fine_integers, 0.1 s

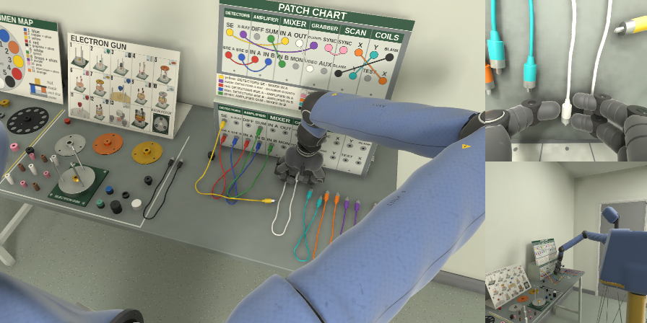R 826 -251 857, 17 8 -98, -2 100 7, 15, tips 0 -19 159, 15 18 160, -15 18 160. Base. Camera 24 -310 1843, 63 19 -75, 29 -96 0
82642,-25092,85715,-222,29659,1103,1460,0,-1944,15917,1517,1775,16027,-1517,1756,16011,0,0,0

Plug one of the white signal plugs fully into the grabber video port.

82670,-25091,85679,-218,29657,1073,550,0,-1444,15917,1517,1275,16027,-1517,1256,16011,4,-1,4
